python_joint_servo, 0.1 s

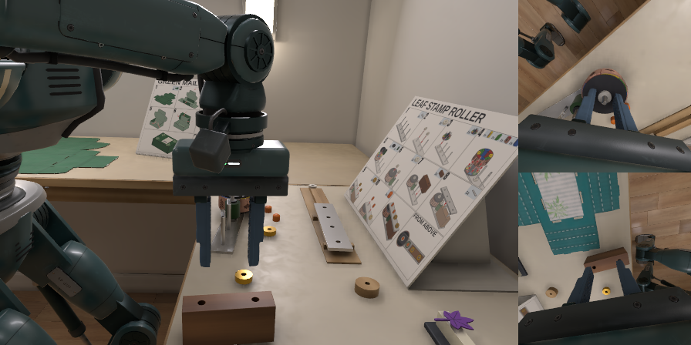R joints 112 68 -115 115 -84 82 -48, 400 -311 130, 0 0 -100, -100 -6 0, 40. L joints 106 31 -121 112 -85 64 24, 400 116 63, 0 -1 -100, 79 62 0, 30. Torso joints 339. Base. Camera 410 -676 328, 5 96 -28, 100 -4 3
right.servo_j([1.958, 1.183, -2.014, 2.014, -1.473, 1.438, -0.839])
right.gripper.move(0.040)
left.servo_j([1.848, 0.550, -2.110, 1.963, -1.492, 1.117, 0.424])
left.gripper.move(0.030)
torso.move(0.339)
base.move(0.000, 0.000, 0.000)

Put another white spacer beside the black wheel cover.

left.servo_j([1.860, 0.555, -2.102, 1.969, -1.480, 1.127, 0.421])
left.gripper.move(0.036)
